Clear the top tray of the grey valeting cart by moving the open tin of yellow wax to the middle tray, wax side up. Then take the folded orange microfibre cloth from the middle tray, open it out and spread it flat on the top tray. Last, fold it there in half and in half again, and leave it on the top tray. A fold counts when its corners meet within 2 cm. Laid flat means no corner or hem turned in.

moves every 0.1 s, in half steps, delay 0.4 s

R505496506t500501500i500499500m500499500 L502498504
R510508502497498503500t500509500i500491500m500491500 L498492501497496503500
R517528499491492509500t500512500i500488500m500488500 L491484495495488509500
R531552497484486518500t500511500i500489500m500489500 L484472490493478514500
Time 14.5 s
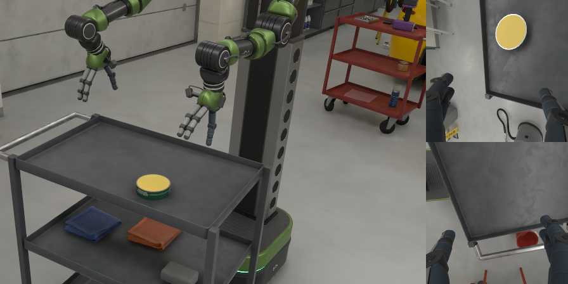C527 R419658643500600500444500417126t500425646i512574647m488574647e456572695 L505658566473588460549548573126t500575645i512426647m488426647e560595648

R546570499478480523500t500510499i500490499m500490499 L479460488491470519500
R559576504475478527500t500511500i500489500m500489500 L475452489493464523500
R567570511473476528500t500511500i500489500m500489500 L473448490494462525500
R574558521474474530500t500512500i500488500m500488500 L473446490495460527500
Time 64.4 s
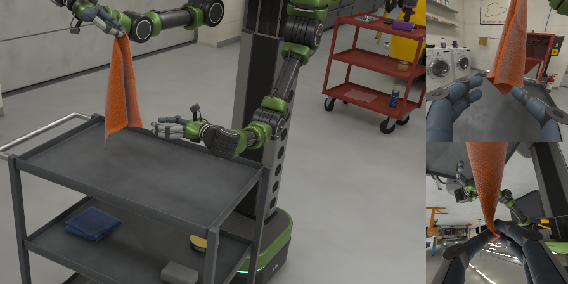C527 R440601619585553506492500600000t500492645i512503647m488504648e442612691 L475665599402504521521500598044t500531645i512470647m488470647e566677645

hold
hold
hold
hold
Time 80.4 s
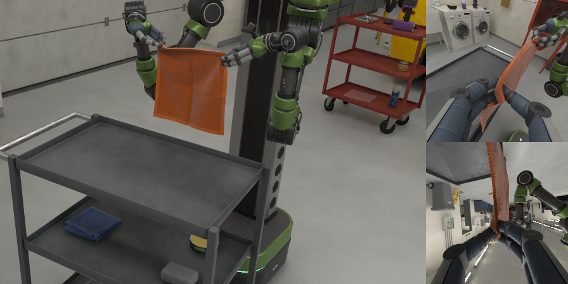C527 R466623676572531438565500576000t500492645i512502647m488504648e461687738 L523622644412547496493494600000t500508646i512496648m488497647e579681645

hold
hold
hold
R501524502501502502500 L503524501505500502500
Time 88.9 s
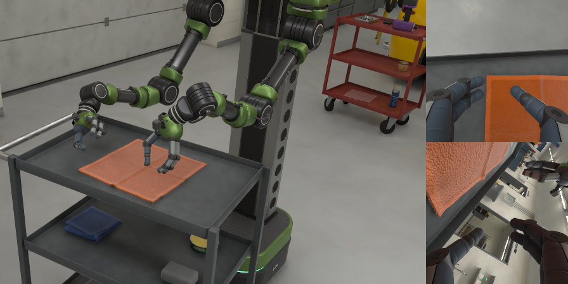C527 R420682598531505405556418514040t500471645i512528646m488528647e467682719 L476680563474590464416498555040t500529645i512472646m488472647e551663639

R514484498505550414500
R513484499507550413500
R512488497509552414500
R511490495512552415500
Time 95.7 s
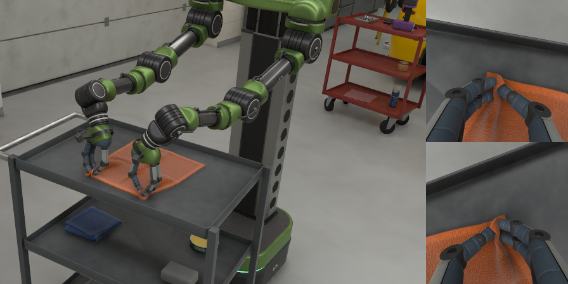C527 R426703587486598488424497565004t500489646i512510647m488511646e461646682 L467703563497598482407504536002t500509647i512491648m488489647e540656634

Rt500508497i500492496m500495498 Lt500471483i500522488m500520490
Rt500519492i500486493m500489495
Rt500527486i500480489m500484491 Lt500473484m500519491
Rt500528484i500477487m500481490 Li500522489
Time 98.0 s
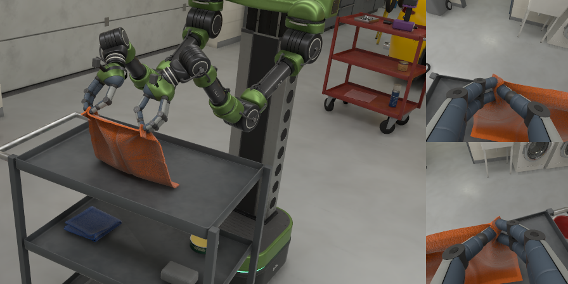C527 R425647585456569442420500560000t500491646i512506648m488506646e466663688 L468647561474570433407500536000t500507646i512492647m488492646e541667640

R448436405469500523500 L450436404465500514500
R447450403471500522500 L449452402466500513500
R451496412478500519500 L453496412472500511500
R459546429484500514500 L462546427479500507500
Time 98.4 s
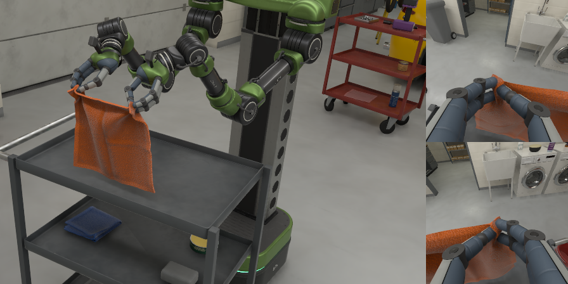C527 R418629573448549430420500560000t500491646i512506648m488506646e464655684 L461629550468550419407500536000t500507646i512492647m488492646e538660637

R474592457492500506500 L477592455491500504500
R489618485500500500500 L492618482500500500500
R502630508506500495500 L504630505508500498500
R512628525509500491500 L514628520514500496500
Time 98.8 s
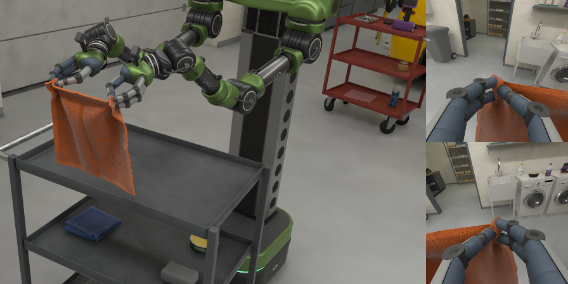C527 R409622556443531424420500560000t500491646i512506648m488506646e462642680 L452622533466532411407500536000t500507646i512492647m488492645e536649633

R525608550515500489500 L528608547519500493500
R541586576521500484500 L542584573524500491500
R550558596525502482500 L552558595528500489500
R557540606527502481500 L559540605530500489500
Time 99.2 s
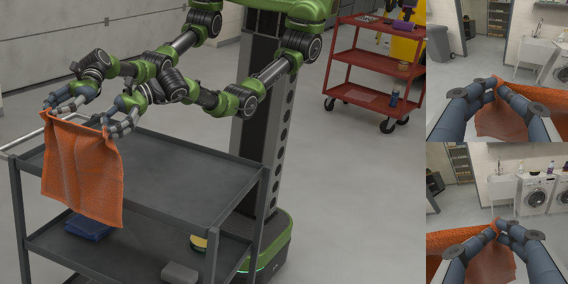C527 R407643553443531424420500560000t500491646i512506648m488506646e463644681 L450643529466532412407500536000t500507646i512492647m488492645e538653634

R557528606525502482500 L559528605527500488500
R556524604523500483500 L557524601527498488500
R553524601521500484500 L556524598524498489500
R552524599519500485500 L556522598523498492500
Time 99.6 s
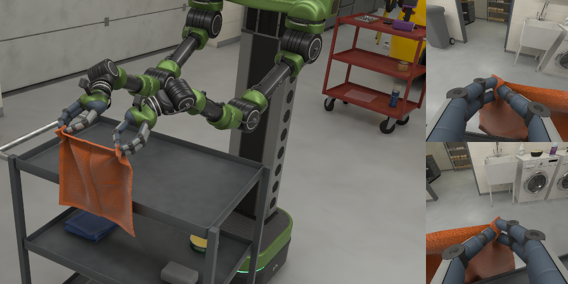C527 R414658565447545429420500560000t500491646i512506648m488506646e466662687 L457658542467546417407500536000t500507646i512492647m488492646e542668640

R552522599518502487500 L556522598521500493500
R554522599517502488500 L554520599519500493500
R554522599516500491500 L554522599516500493500
R554522599513500490500 L554522599515500493500
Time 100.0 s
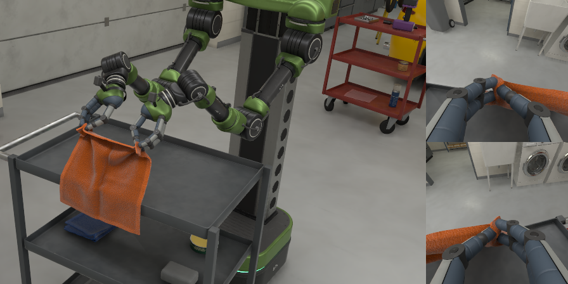C527 R424663583452559435420500560000t500491646i512506648m488506646e469675694 L467663560471560425407500536000t500507646i512492647m488492646e546678646

R554522599514500492500 L556522598515500493500
R554522599512500492500 L556522598513498494500
R556522598512500492500 L556522598513498494500
R554522599511500491500 L556522598513500494500
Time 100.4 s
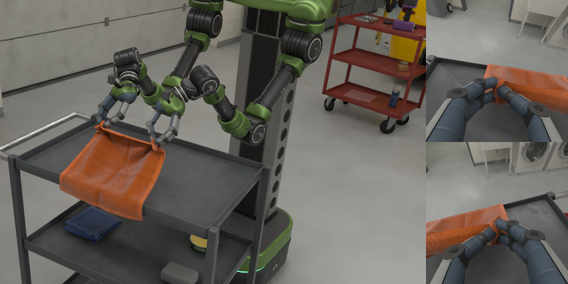C527 R433667601456568441420500560000t500491646i512506648m488506646e473684702 L476667577473568432407500537000t500507646i512492647m488492646e550687653

R554522599511500491500 L556522598513500494500
R553522597512500492500 L552520595513500494500
R545518585510500493500 L545518585511500495500
R537514567508500494500 L537514567509500496500
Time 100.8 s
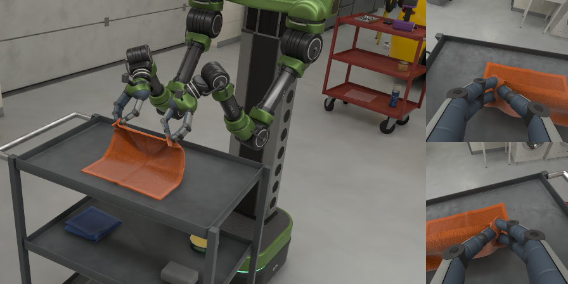C527 R443671618459573446420500560000t500491646i512506648m488506646e477693710 L486671594476574437407500536000t500507646i512492647m488492646e555695661

R523508540 L523508540
L511504519
hold
R501500502 L503500501502500499500
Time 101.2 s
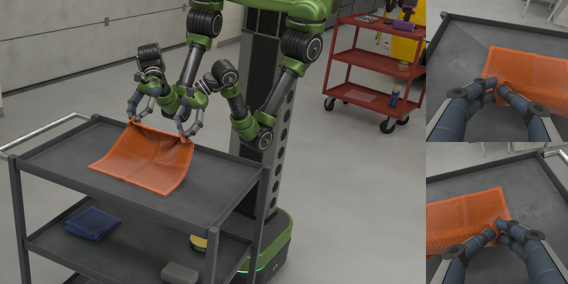C527 R452675634463578450420500560000t500491646i512506648m488506646e481699718 L495675610477578442407500536000t500507646i512492647m488492646e560700669

hold
hold
hold
R491504484505500498500 L491504484505498498500
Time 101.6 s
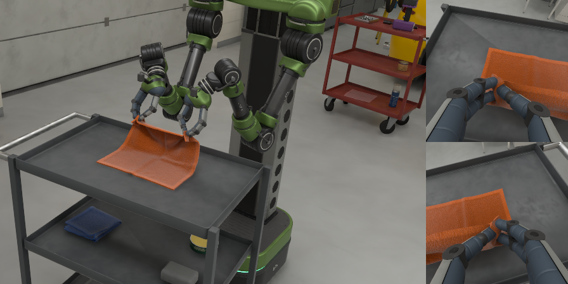C527 R454676637464579451420500560000t500491646i512506648m488506646e483701721 L497676613478580444407500536000t500507646i512492647m488492646e562702671

R479512463510498493500 L482512466509498496500
R467520442516498491500 L471520447515496495500
R462524432517496488500 L467526438519496493500
R464526431517496488500 L466526436521496493500
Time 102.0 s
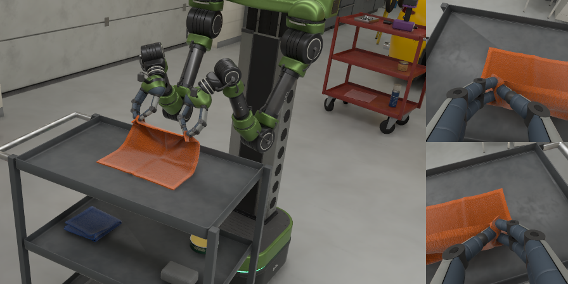C527 R454676637464580451420500560000t500491646i512506648m488506646e483701721 L497676613478580444407500536000t500507646i512492647m488492646e562702671

R466526436515498489500 L470526439519498493500
R470526443513498490500 L472524444515498495500
R472524449512500492500 L474524448514500496500
R476524452512500492500 L477526454514500496500
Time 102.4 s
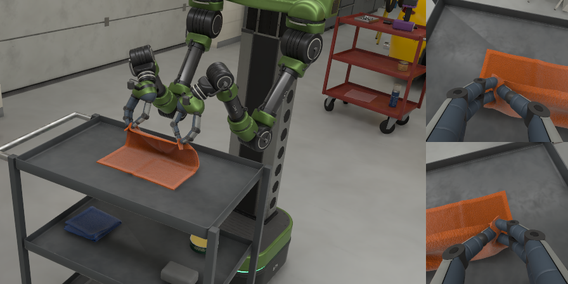C527 R448680627470586458419500559000t500491646i512506648m488506646e479696714 L492680604483586452406500534000t500507646i512492647m488492646e559698665

R477526455510500493500 L479526455514500496500
R480524461510500493500i500478488 L481524458512500497500
R482520466508500494500 L482520464510500498500
R488512479 L490512478
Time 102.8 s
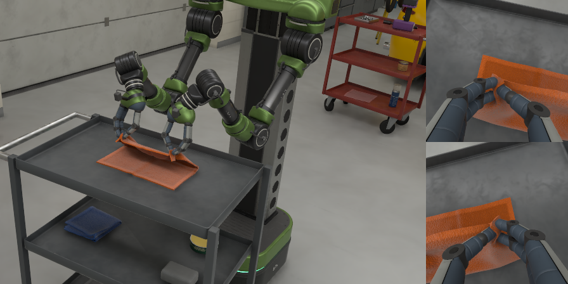C527 R442685617476591466418500558000t500491646i512506647m488506646e474689706 L486685594486591461406500533000t500507646i512492647m488492646e555692658

hold
hold
hold
hold
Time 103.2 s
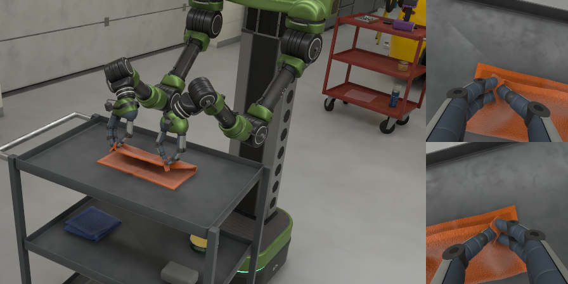C527 R439689610480594472418500558000t500491646i512506647m488506646e471683701 L483689587489594468406500533000t500507646i512493647m488492646e552688652

hold
hold
L500500500
R500500500
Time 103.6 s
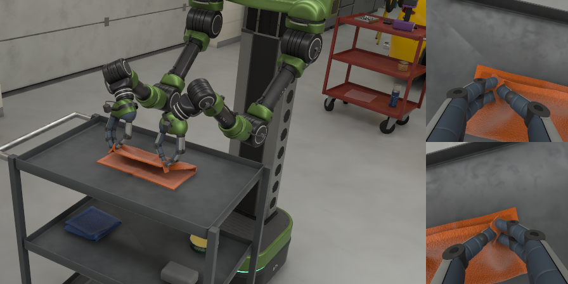C527 R438690609480594472418500558000t500491646i512506647m488506646e470682700 L482690586488594468406500533000t500507646i512493647m488492646e552687652

hold
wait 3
Rt500523487i500482490m500486492 L503498501t500478487i500518491m500515493
R499498503t500506495i500497496m500500497 L504498500t500494494i500503496m500501497
Rt500487499i500516499m500516500 Lt500514499i500486499m500486500
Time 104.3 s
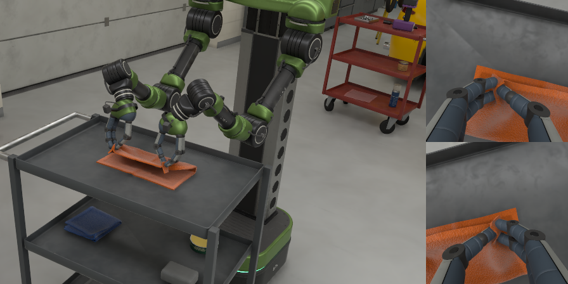C527 R438690609480594472418500558000t500491646i512506647m488506646e470682700 L482690586488594468406500533000t500507646i512493647m488492646e552687652

R498498505t500479501i500520500m500521501 L504498500t500521500i500480500m500480501
Rt500478501i500523500m500522501 Lt500523501i500478501m500479502
R499498503t500487501i500513500m500511501 L503498501t500513501i500488501m500489501
R499498503t500496500i500505500 L503498501t500504500m500496500
Rt500501500 L504498500
R499498503i500499500m500499500 Li500501500
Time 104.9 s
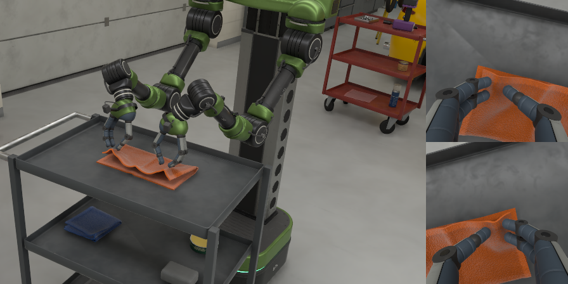C527 R438690609480594472418500558026t500478645i512520647m488522646e470682700 L483690586489594468406500533026t500522645i512479646m488479646e552687651

R499498503 L504498500
R497498503
L504500500
hold
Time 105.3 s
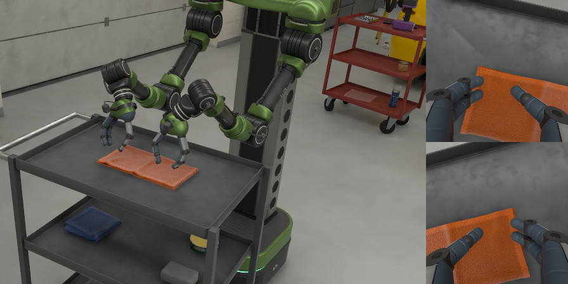C527 R437690609480594472418500558042t500470646i512529647m488529647e470682700 L483690586489594468406500533041t500530645i512471647m488472646e552687651

R499498503 L504498500
hold
R497498503
L503498501
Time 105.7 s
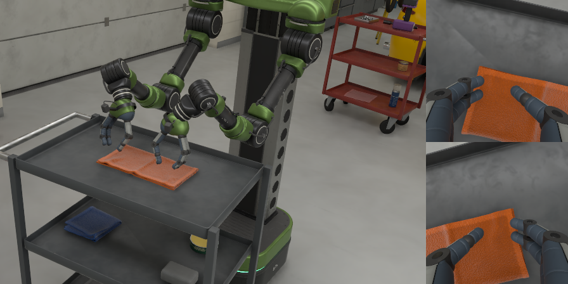C527 R437690609480594472418500558040t500471646i512528647m488528647e470682701 L484690585489594468406500533041t500530645i512472647m488472646e553687651

L504498500
R500498504
L504500500
hold
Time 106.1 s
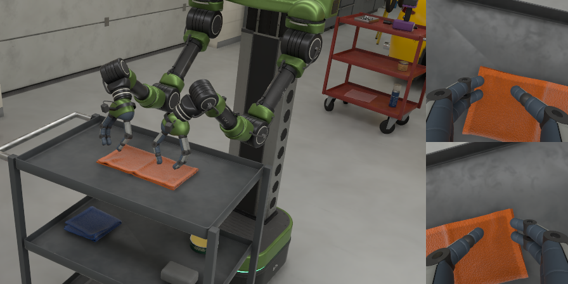C527 R436690610480594472418500558040t500471646i512528647m488528647e469682701 L484690585489594468406500533041t500530645i512472647m488472646e553687651

hold
hold
hold
hold
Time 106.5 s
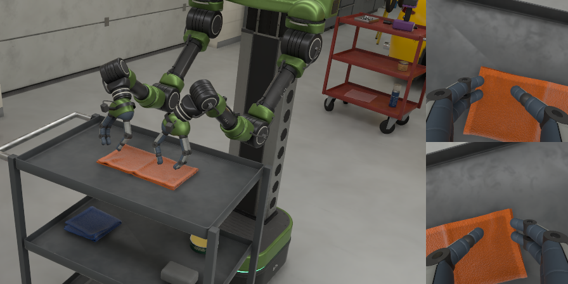C527 R436690610480594472418500558040t500471646i512528647m488528647e469682701 L484690585489594468406500533041t500530645i512472647m488472646e553687651

R479492512496496502500 L482498515500502500500
R456486524493492503500 L462500528
R424478541489488505500 L438502546502506499500
R407474551485486507500 L421504558502508499500
R394470557484484507500 L412504567502508499500
R391468559484482507500 L406504569502508499500
R391466559484482509500 L406504569502508499500
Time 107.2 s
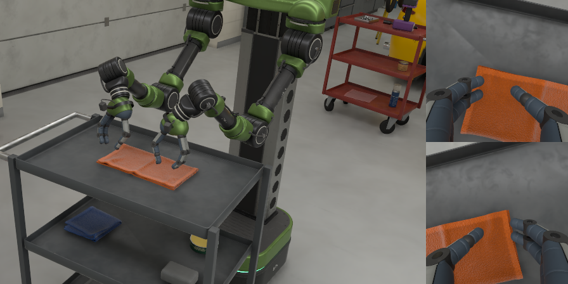C527 R433689611480593470417500556040t500471646i512528647m488528647e468682702 L482690587488594468406500534041t500530645i512472647m488472646e552687652

R391466559484482509500 L408504568502508499500
R392468558484482509500 L409504570500508500500
R392468558484482507500 L410504568500508500500
R398470556484484507500 L414510566504508498500
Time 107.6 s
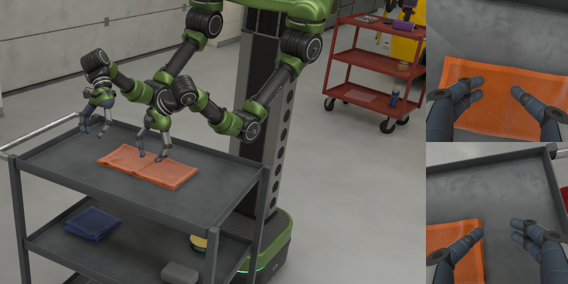C527 R415684620479589459412502548040t500471646i512528647m488528647e458681708 L467691597488595470408500538041t500530645i512472647m488472646e545685656

R406472550485486507500 L421516558507508497500
R436480534490490507500 L446530540512506492500
R469488519 L473542519517504488500
L493540503515500489500
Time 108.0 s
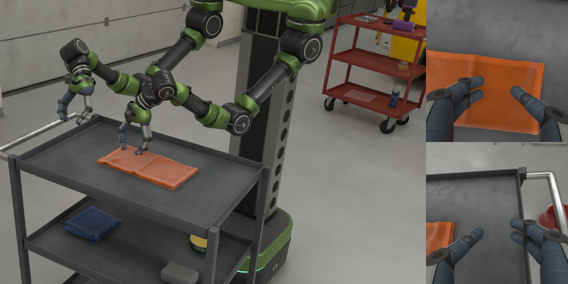C527 R396679630480583448407501537040t500471646i512528647m488528647e447677714 L450692610487595471410501543041t500530645i512472647m488472646e536681661

L502532499512500492500
R504496500 L504520498508500494500
L503516501507500497500
L503508501
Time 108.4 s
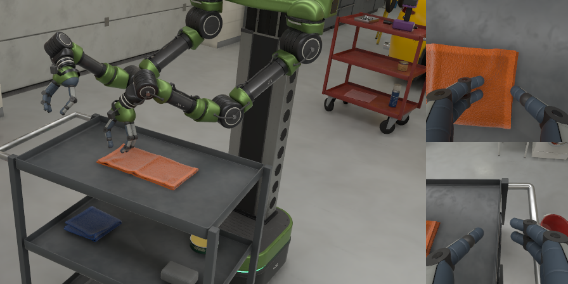C527 R382675637481579441405500531040t500471645i512528647m488528647e439672718 L439697618491597478411503546041t500530645i512472647m488472646e529675663

hold
R502498499
Lm500500501
L503504501
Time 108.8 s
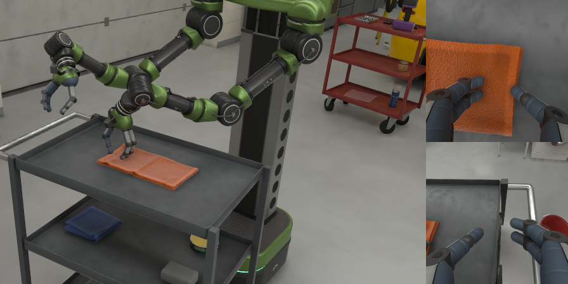C527 R382675637481579441405500531040t500471645i512528647m488528647e439672718 L439702618496599484411504546041t500530645i512472647m488472646e528672661

hold
Li500500499
R504498500 Lt500500501
Lm500501501
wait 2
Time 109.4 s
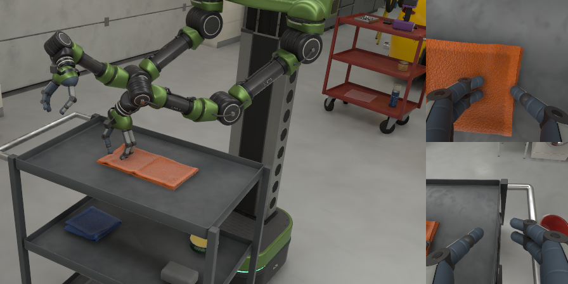C527 R382675637481579441405500531040t500471645i512528647m488528647e439672718 L439702618496599485411504546040t500529646i512472646m488472646e528671661

Li500500501
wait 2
L506504499t500494500i500505500m500506500
L508504498
L510506498t500494500i500506500
L510504498t500494500i500505500m500505500
L510504498t500494500i500505500m500505500
L510504498t500494500i500506500m500505500
L508504498t500494500i500505500
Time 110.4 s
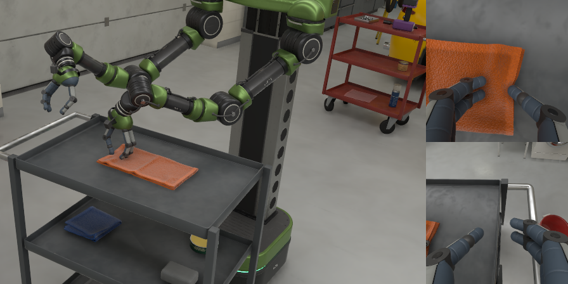C527 R382675637481579441405500531040t500471645i512528647m488528647e439672718 L439702617496599485411504546032t500524646i512476647m488475647e528672661

L508504498t500494500i500506500m500504501
L508504498t500494500i500506500m500504501
L510504498t500494499i500506499m500504500
L510504498t500494499i500506499m500505500
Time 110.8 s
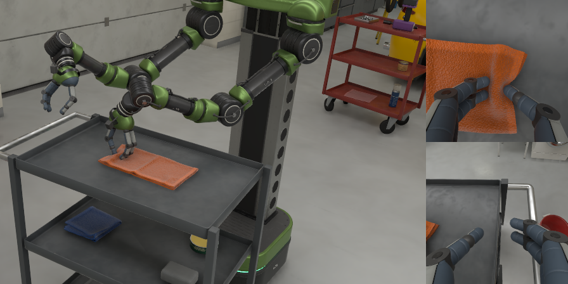C527 R382675637481579441405500531040t500471645i512528647m488528647e439672718 L440702617496599485411504546020t500518646i512481647m488480646e529672660

R504498498 L510504498t500494499i500506499m500505500
L510504498t500494500i500506500
L510504498t500499499m500505500
L512504497i500507499m500505500
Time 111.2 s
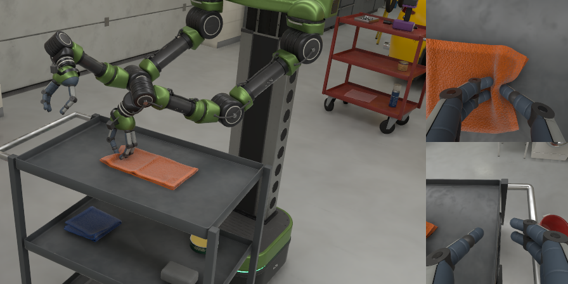C527 R382675637481579441405500531040t500471645i512528647m488528647e439672718 L441702616496599485411503546010t500512646i512486647m488484646e529673660

R503498501 L512506497i500508499m500505500
Li500508499m500505500
Lt500497499i500508499m500505500
Lt500497499i500508499m500506500
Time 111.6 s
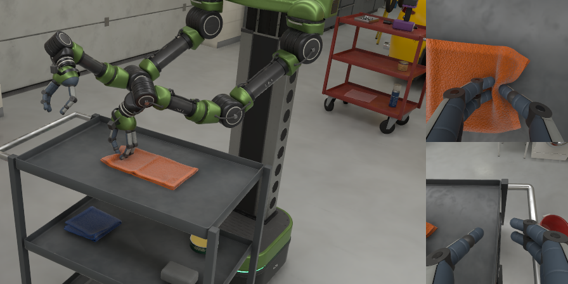C527 R383675637481579441405500531040t500471645i512528647m488528647e439672718 L442702616496599485411503546007t500512647i512489648m488487647e530673660

Li500505498m500501499
L504506500t500486494i500511494m500508496
Lt500476489i500518490m500515492
Lt500471484i500523487m500520490
hold
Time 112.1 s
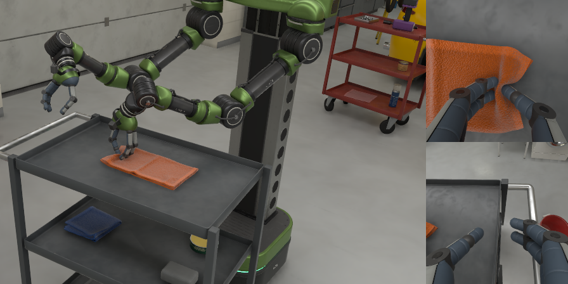C527 R383675637481579441405500531040t500471645i512528647m488528647e439672718 L443702615496599485411503546006t500516647i512494649m488492647e530674660

hold
L515488495503500507500t500474486
L526470490507500515500i500522488
L538450483510500522500
L544438480513500525500
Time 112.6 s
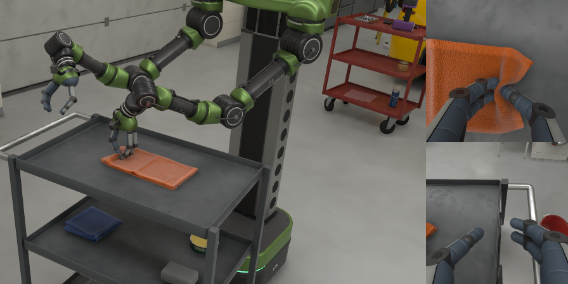C527 R383675637481579441405500531040t500471645i512528647m488528647e439672718 L443702615496599485411503546002t500512645i512495647m488492646e530674660

L551434477515500528500
L556436474517500532500
L562444472518500536500
L568448467519500537500
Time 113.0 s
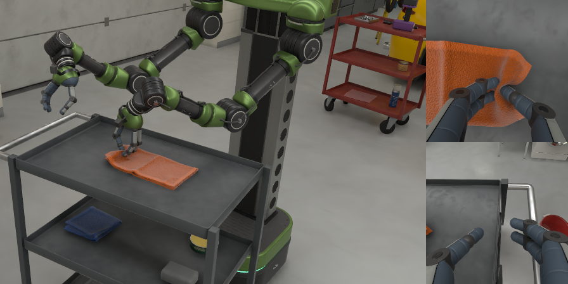C527 R382675637481579441405500531040t500471645i512528647m488528647e439672718 L447697613487599489411494546001t500513645i512495647m488493646e534677658

L572458465519500537500
L573466462519500537500
L576484463519502537500
L577502462521502537500
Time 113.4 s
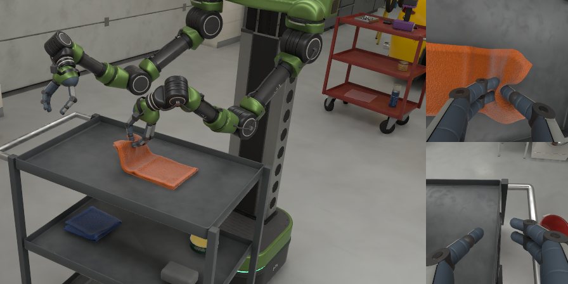C527 R383675637481579441405500531040t500471645i512528647m488528647e439672718 L456686609468595499415472544001t500513645i512496647m488494646e542681653

L576520463519500537500
L570530466518500534500
L559540471515500528500
L548542476512500521500
